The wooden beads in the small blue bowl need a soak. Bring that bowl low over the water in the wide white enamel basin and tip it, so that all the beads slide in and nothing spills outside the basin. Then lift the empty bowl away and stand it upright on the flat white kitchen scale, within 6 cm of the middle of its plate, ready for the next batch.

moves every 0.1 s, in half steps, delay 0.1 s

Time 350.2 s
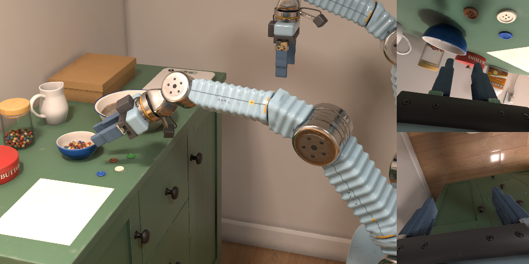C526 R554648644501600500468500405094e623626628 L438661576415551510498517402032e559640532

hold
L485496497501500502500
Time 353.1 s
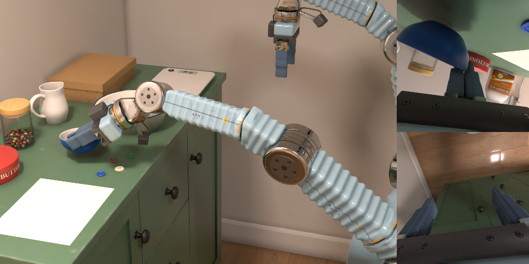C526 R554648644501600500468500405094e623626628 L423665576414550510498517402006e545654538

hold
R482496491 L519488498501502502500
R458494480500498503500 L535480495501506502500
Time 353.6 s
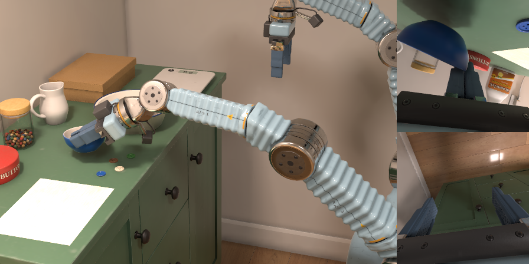C526 R550648642500600500469500405094e618627626 L427663575414550512496518402006e549649535

R407492449501494520500 L575478494507530499500
R405492446500492526489 L573486498507534499500
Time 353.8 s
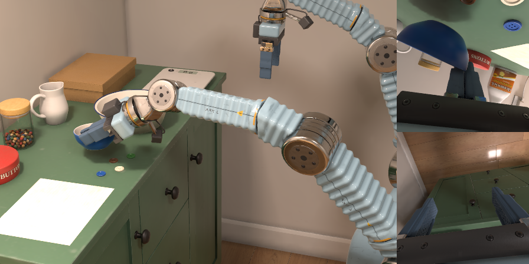C526 R541647638496600500470499404094e611629622 L434661574415549520488520403006e555642527

R403494444498490530500 L562492501509532498500
R406494445499488534482 L557492503509528498500
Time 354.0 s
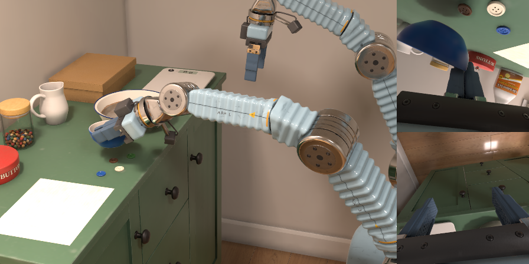C526 R530647632487599500473497404088e604631620 L441660574419549532477522405006e560638519

R410494447499486537500 L545494502504522499500
R417492449500486538488 L536496499502514499500
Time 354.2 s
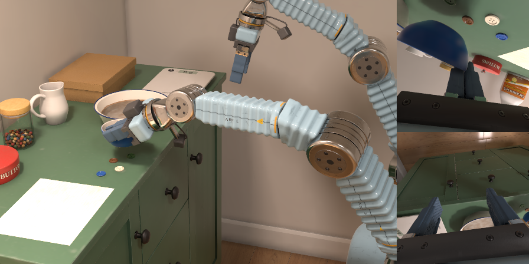C526 R520647626476597499478494403070e601633618 L447660574423548541467525409006e563636512

R423494452500486538500 L520496502502508499500
R429494454497486538489
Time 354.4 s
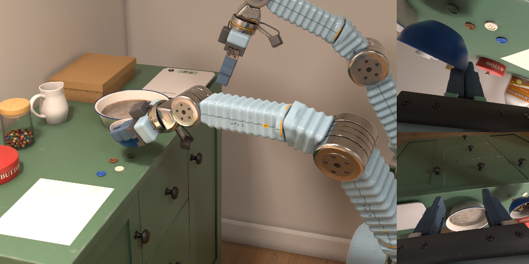C526 R510647621463593498484491402058e600633616 L451660574425548546462526411006e565636509

R434494456497488538500
R436494456500488538491 L502496499
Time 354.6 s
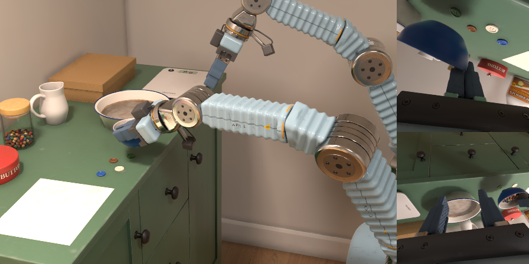C526 R502647616452587495491489401047e602633615 L452660574426548547461526412006e565636508

R438494458500486538500
R440494461499486540494
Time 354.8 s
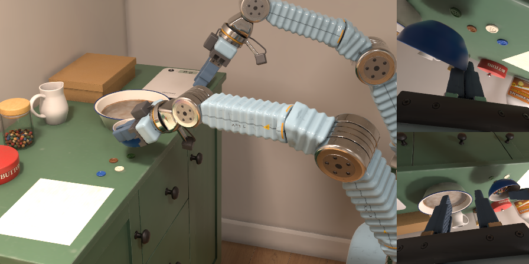C526 R495647611441580493496489401038e603632614 L452660574426548547461526412006e565636508

R441498463499486537500e508496494
R440500461499486537500
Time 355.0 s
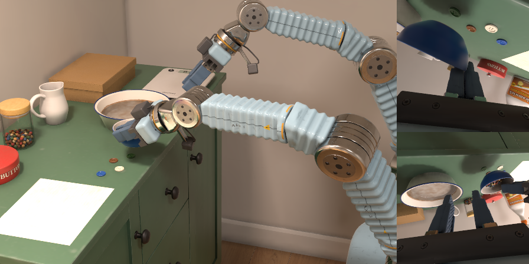C526 R488646607431572490503488401032e605631614 L452660574426548547461526412006e565636508

R440502464499488534500
R445504470500490531500
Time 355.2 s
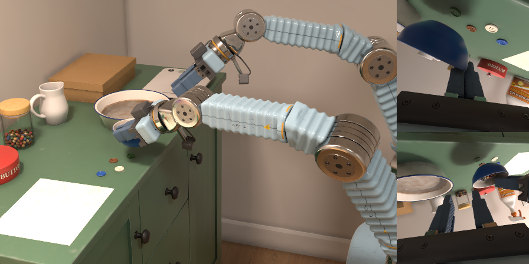C526 R481647603423562486510489401032e604631613 L452660574426548547461526412006e565635508

R456506477499492524500
R466506486500494516500
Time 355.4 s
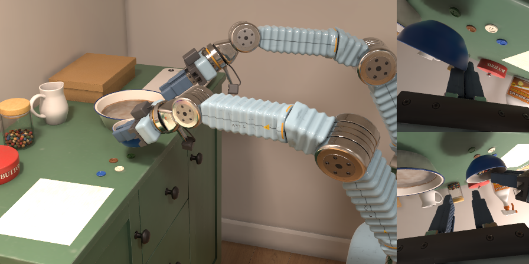C526 R475648600417553483514491402032e602632613 L451660574426548547461526412006e565635508

R482502491
R496498498500500503500
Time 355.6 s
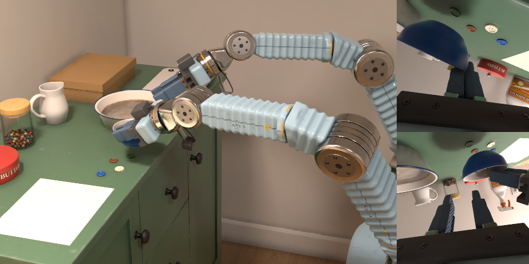C526 R471649598415548481517491402032e600633613 L452660574426548547461526412006e565635508

hold
hold
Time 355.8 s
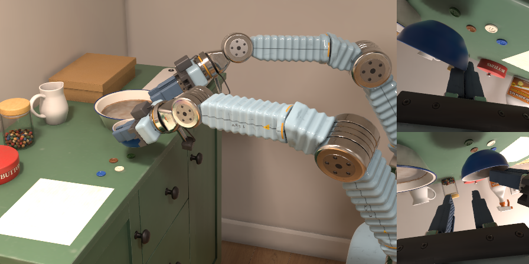C526 R470649598414548481517492402032e599634613 L451660574426548547461526412006e565635508

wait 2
R506494501
L503496503
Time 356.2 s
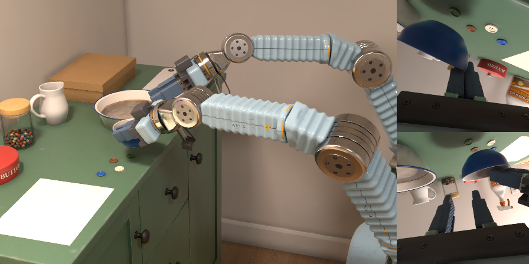C526 R470649598414547481517491402032e600634613 L451660574426548547461526412006e565635508

hold
R503496500
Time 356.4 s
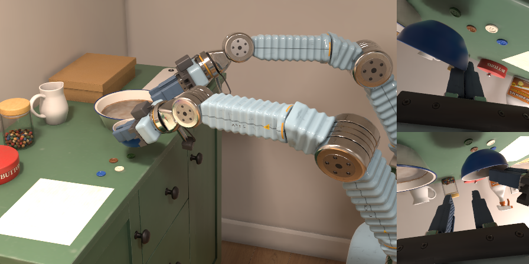C526 R470649598414547481517491402032e600633613 L452660574426548547461526412006e565635508

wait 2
R486500499497500500500
R469508494494500499500
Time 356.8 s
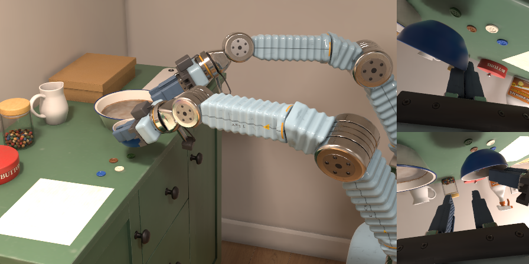C526 R470649598414547481517491402032e600633613 L451660574426548547461526412006e565635508

R458520490492500499500
R456528490489500499500
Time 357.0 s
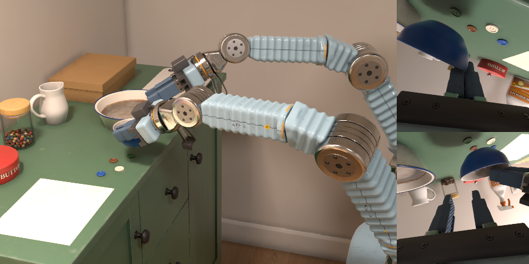C526 R467650597414548480517489402032e596635613 L452660574426548547461526412006e565635508

R457534488490500500500
R461536490494500499500
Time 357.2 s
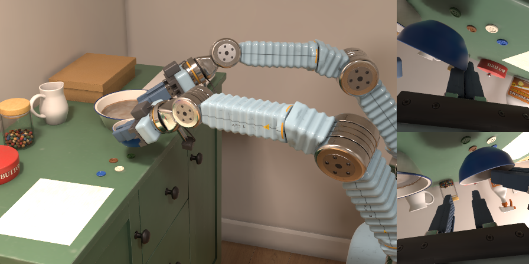C526 R462653596415547478517485403032e591639612 L451660574426548547461526412006e565635508

R470528491
R478518495498500501500
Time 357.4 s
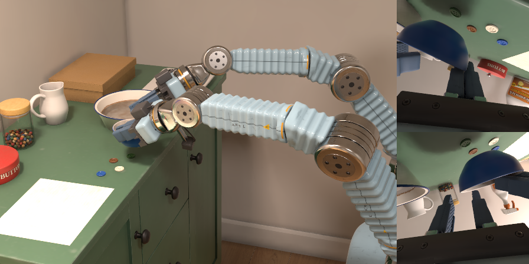C526 R457658594415547477517483403032e586642612 L452660574426548547461526412006e565635508

R490506498
R499500498
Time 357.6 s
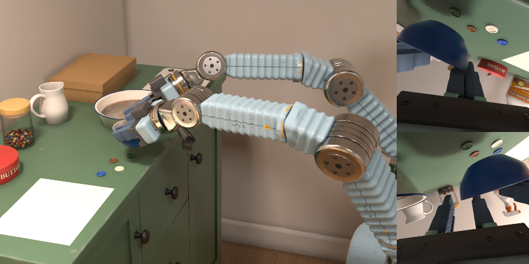C526 R454660594415547477517483403032e584645611 L451660574426548547461526412006e565635508

R503496500
R504496502500500500468
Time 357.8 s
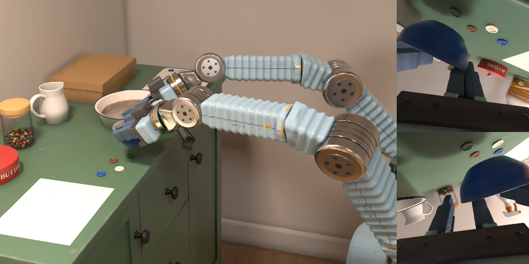C526 R454661594415547477517483403032e583645611 L452660574426548547461526412006e565635508

R503496503
hold
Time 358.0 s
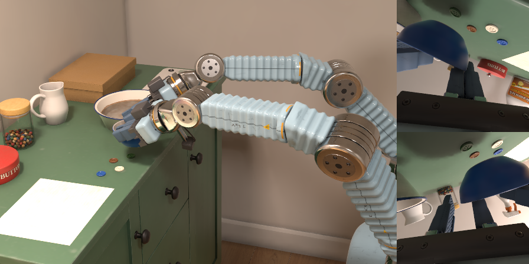C526 R454661594415547477517483403027e583645611 L451660574426548547461526412006e565635508

hold
hold
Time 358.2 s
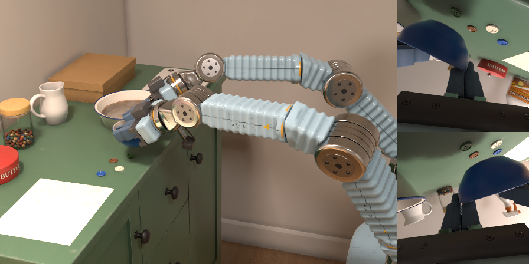C526 R454661593415547477517482403007e583645611 L451660574426548547461526412006e565635508

hold
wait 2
L503496500500500500526
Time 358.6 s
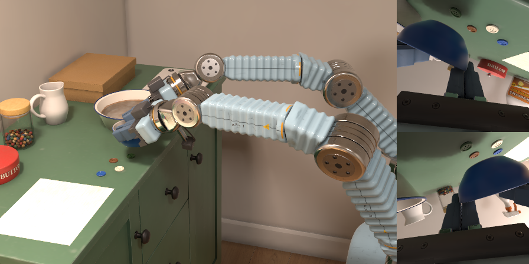C526 R454661593415547477517482403006e583645611 L451660574426548547461526412006e565635508

hold
L503496500
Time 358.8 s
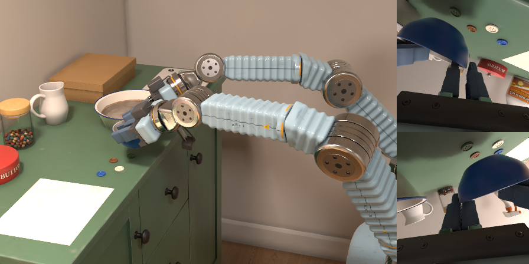C526 R454661594415547477517483403006e583645611 L451660574426548547461526412023e565635508

L503496500
L512490496
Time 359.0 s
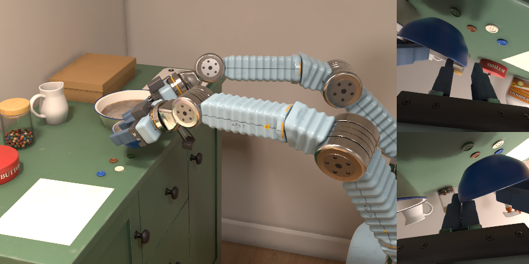C526 R454661594415547477517483403006e583645611 L451660574426548547461526412032e565635508

L529480485
L546468471
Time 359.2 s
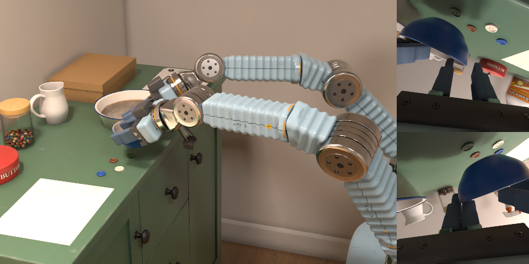C526 R454661594415547477517483403006e583645611 L453659573426548547461526412032e566635508

L561458458
R503490507 L570454446500500500532
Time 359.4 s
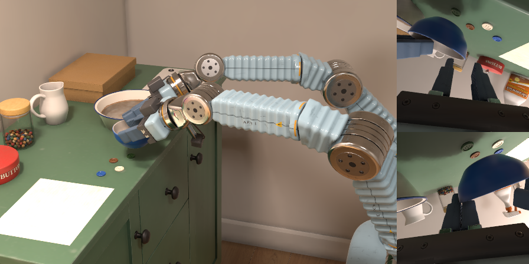C526 R454661594415547477517483403006e583645611 L458655569426548547461526412032e571633505

R503480523500502500500 L569456439
R502470547500506500500 L564464436500500500540
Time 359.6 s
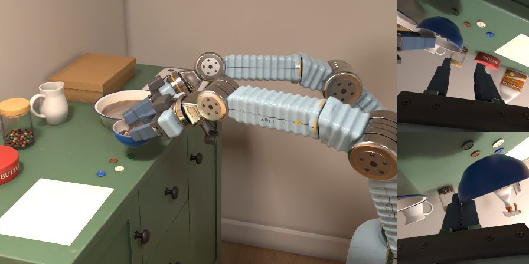C526 R454660595415547477517483403006e583645611 L466651563426548547461526412048e578631500

R503464567498510501500 L557472433499500498535
R501462581498512501500 L546478439499500498525
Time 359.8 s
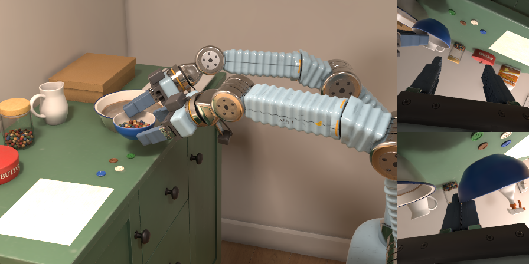C526 R454657601414547479514483402006e583645613 L472647556426548547461526412077e587629496

R502464591500514500500 L533486452
R501472597500514500500 L520492471
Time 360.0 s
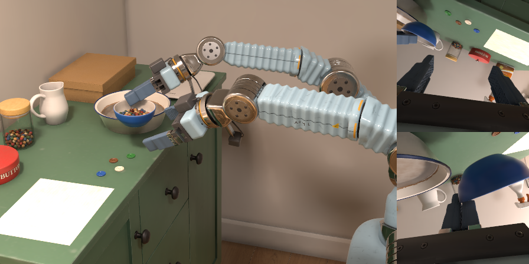C526 R454653610413547483510483402006e583646616 L476645549426548547461526412094e593628494

R502474598500514500500 L511496488
R502478598503516503500
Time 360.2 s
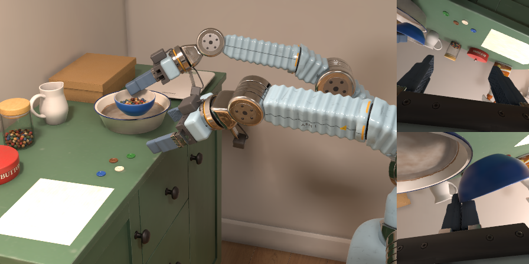C526 R454650620413547488504483402006e582647619 L478645547426548547461526412094e596628493

R501482600508516504500
R502482601515514506500
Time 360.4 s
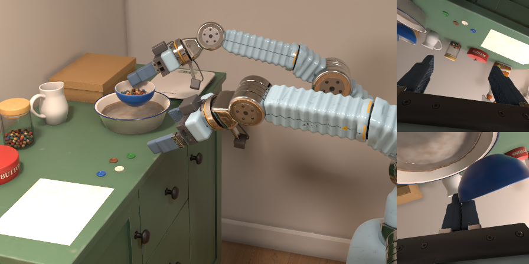C526 R454648631412546494499485401006e581648622 L478645547426548547461526412094e597628493

R501486600523514507500
R502488594529514507500
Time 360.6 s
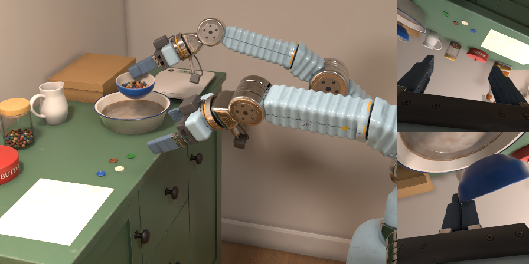C526 R454647642411545501494491401006e580649625 L478645547426548547461526412094e597628493

R503492583531512506500
R503494562528508506500
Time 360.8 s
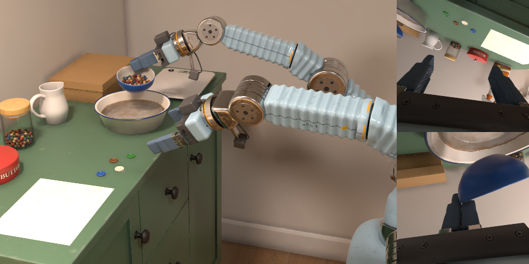C526 R454647651410542511489503401006e580649627 L478645547426548547461526412094e597628493

R503496542522504505500
R502498522513502503500
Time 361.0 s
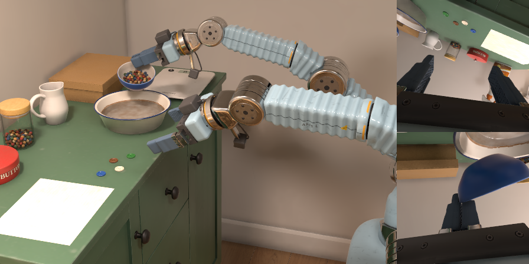C526 R454646658410539517487512402006e580649628 L478645547426548547461526412094e596628493

R503498510504502502500
hold
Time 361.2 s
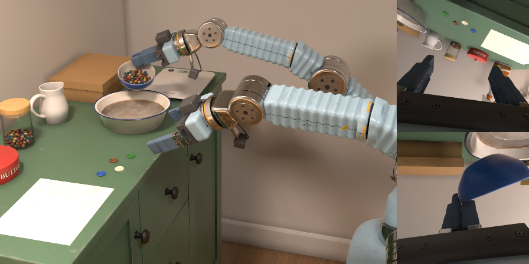C526 R454647660410538519486516402006e581649628 L478645547426548547461526412094e596628493

hold
R503496497500500500500
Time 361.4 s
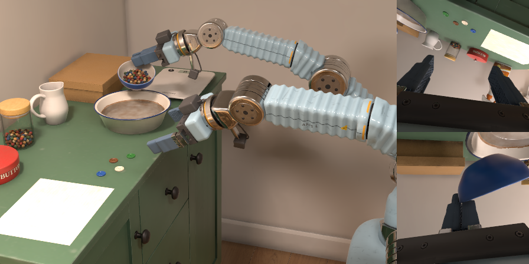C526 R454647660409538519486516402006e581648628 L478645547426548547461526412094e596628493

hold
R503496500
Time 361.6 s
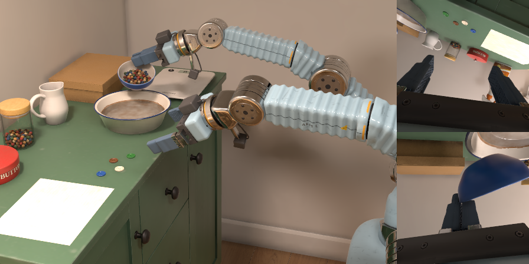C526 R454646659409538519486516402006e581648628 L478645547426548547461526412094e596628493

R502496499506498501500
R499492493515496503500
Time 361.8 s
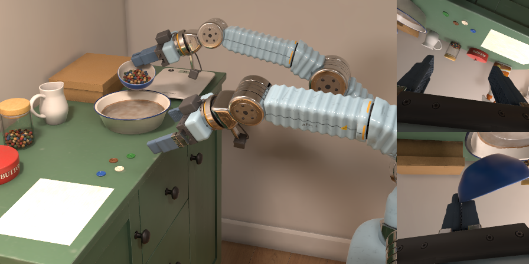C526 R454646660409538519486517402006e581648628 L478645547426548547461526412094e596628493

R497488487527492504500
R499488483531490503500
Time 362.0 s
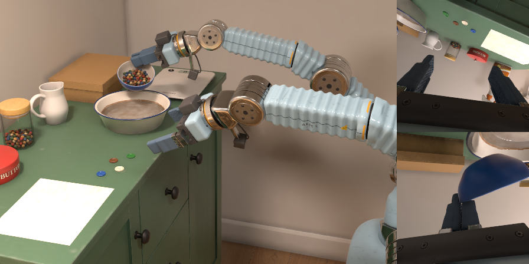C526 R453646658409535520488524404006e581648627 L478645547426548547461526412094e596628493

R499488480532490505500
R500488477533490506500
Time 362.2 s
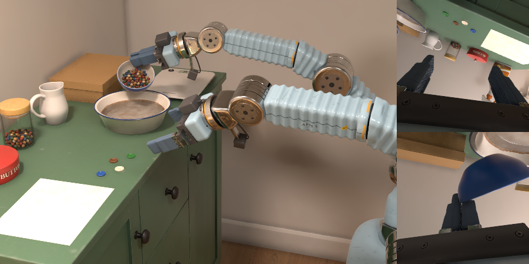C526 R453645656408532521491535407006e583646626 L478645547426548547461526412094e596628493

R501490479535488508500
R502488477533488509500
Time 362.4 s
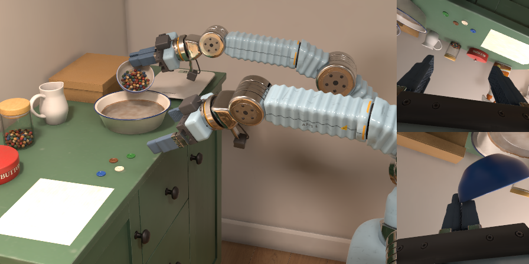C526 R453644654406527521494547412006e584645625 L478645547426548547461526412094e596628493

R504488479533490512500
R505486478531490513500
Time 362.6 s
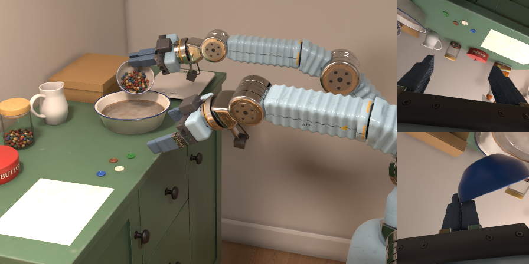C526 R453643652404521520496558418006e586643625 L478645547426548547461526412094e596628493

R505488475531490513500
R507488477531488513500
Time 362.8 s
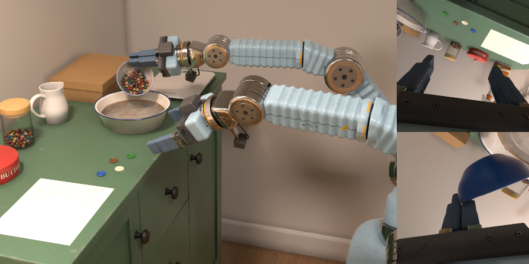C526 R453642649403514518496567426006e588641624 L478645547426548547461526412094e596628493

R508490475531488513500
R511490476533490515500
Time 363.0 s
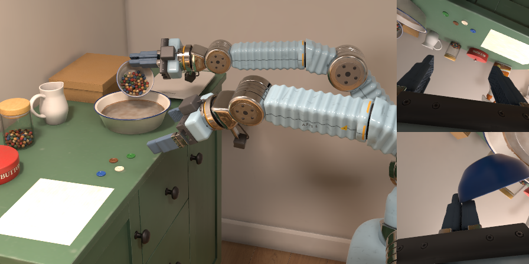C526 R453642646401507515495575434006e590640625 L478645547426548547461526412094e596628493

R511490473533490515500e511496514
R511490473531490516500e509498521
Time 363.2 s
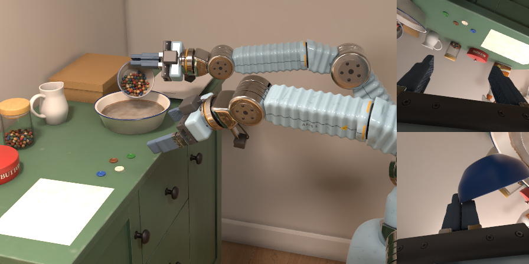C526 R454641643401500512493583444006e592639625 L478645547426548547461526412094e596628493

R514490476529488517500e507498518
R514490473529488517500e506498513
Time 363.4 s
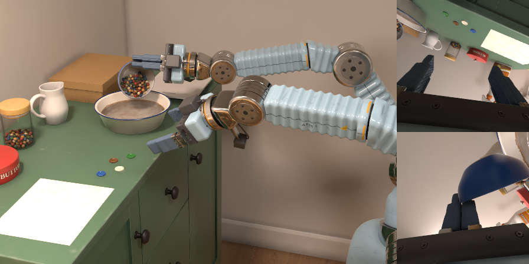C526 R455640641401493508490588454006e593639627 L478645547426548547461526412094e596628493

R515492475529490517500
R518496475531490519500
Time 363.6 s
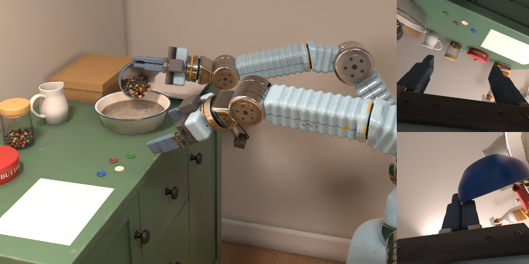C526 R457640638401487502487592463006e594638629 L478645547426548547461526412094e596628493

R519496472531488519500
R518494475528488519500
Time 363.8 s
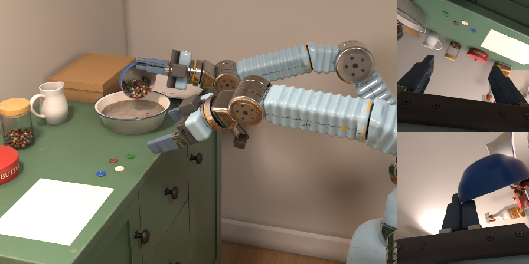C526 R458640635402480497481595474006e595638629 L478645547426548547461526412094e596628493

R518490478529488520500
R521488478529490520500
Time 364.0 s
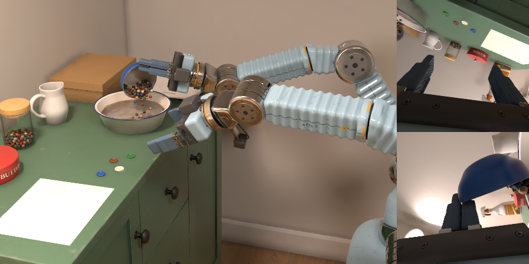C526 R460639632404474490476596483006e595638630 L478645547426548547461526412094e596628493

R521490478528490521500
R522490480526488523500
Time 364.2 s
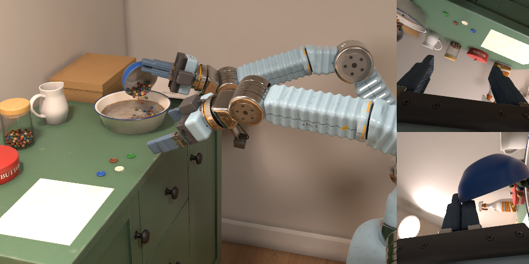C526 R462638630407468483469595493006e595638631 L478645547426548547461526412094e596628493

R519496485524490520500
R517500489519492518500
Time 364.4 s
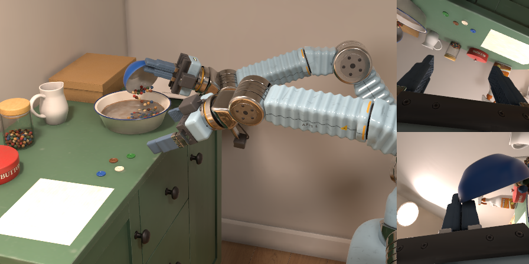C526 R464638628410463476462592500006e594639632 L478645547426548547461526412094e596628493

R511500491513494513500
hold
